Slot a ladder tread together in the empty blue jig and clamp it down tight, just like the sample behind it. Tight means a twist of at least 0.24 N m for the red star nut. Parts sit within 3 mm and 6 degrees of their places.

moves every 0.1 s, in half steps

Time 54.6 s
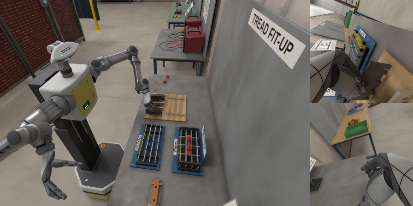C541 R414663317578562490465530411103t509490633i525612635m507613635r489613631e309656317 L492730484555582483518508598000t517456634i518442635m507453571r489455563e443654591

L498496500t504469485m500500497
L498484500t504469485m500499498r500499498
L498468500t504469485m500499498
L497440497t504469485r500499499
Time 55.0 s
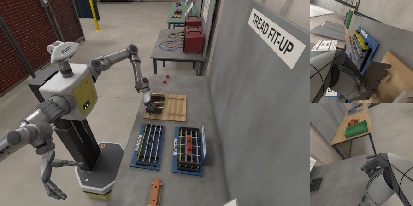C541 R414663317578562490465530411103t509490633i525612635m507613635r489613631e309656317 L492726484555582483518508598000t517456634i518442635m507452568r489454560e443651591

L496420484t504469485
L493430448t504469485
L490458412t504469485
L489480393t504469485e578506426
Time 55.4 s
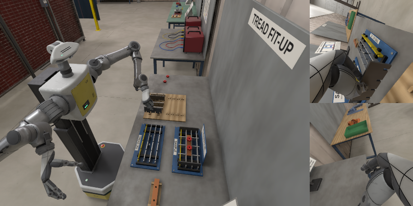C541 R414663317578562490465530411103t509490633i525612635m507613635r489613631e309656317 L490714471555582483518508598000t517456634i518442635m507452568r489454560e450643585

L488492389t504469485
L486494388t504469485
L486494390t504469485
L486496390t504469485
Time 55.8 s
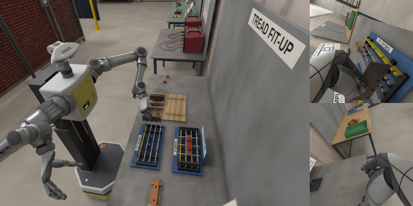C541 R414663317578562490465530411103t509490633i525612635m507613635r489613631e310656317 L488714446555582483518508598000t517456634i518442635m507452568r489454560e466647566

L486494390t504469485e559520390
L486494390t504469485e548514391
L488496389t504469485e540518389
L488496389t504469485e532518384
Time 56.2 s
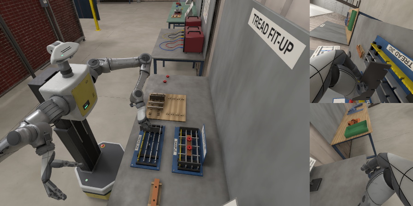C541 R414663316578562490465530411103t509490633i525612635m507613635r489613631e309656317 L485714422555582483518508598000t517456634i518442635m507452568r489454560e476651542

L486496390t504469485e525514386
L486496390t504469485e517510388
L489494391t504469485e509510390
L489494391t504469485e502506388
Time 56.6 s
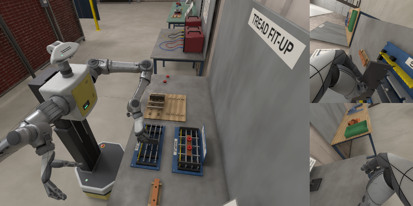C541 R414664316578562490465530411103t509490633i525612635m507613635r489613631e309656317 L482714398555582483518507598000t517456634i518442635m507452568r489454560e480652517

L487498394t504469485e496512394
L489510408t504469485e491520407
L492522430t504469485e488532427
L496528460t504469485e490536459
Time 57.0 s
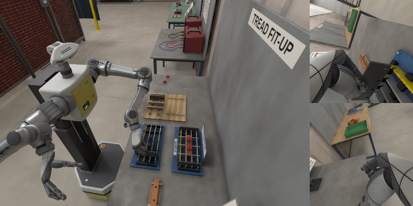C541 R414664316578562490465530411103t509490633i525612635m507613635r489613631e310656317 L480718380555582484518507598000t517456634i518442635m507452568r489454560e478656497

L498524486t504469485e493528481
L498516500t504469485
Lt504469485
Lt504469485
